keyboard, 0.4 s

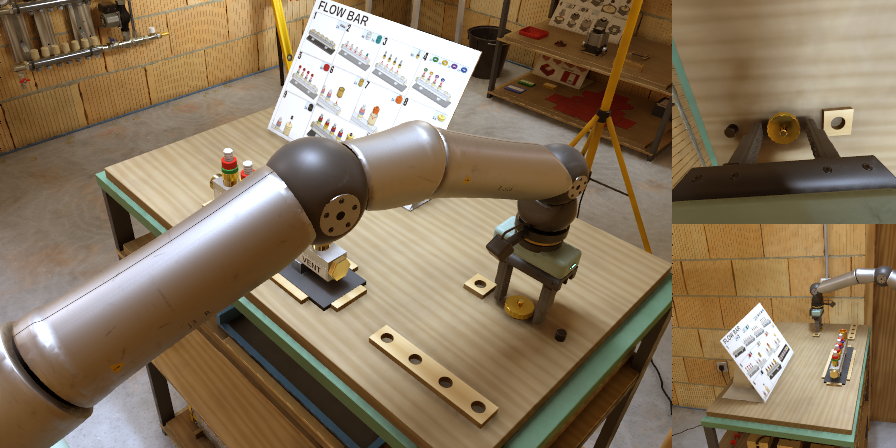R 283 625 658, 0 100 0, -68 0 73, 56. Base. Camera 668, 1 59 80, 100 -2 0

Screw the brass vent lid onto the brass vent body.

> f1 x40
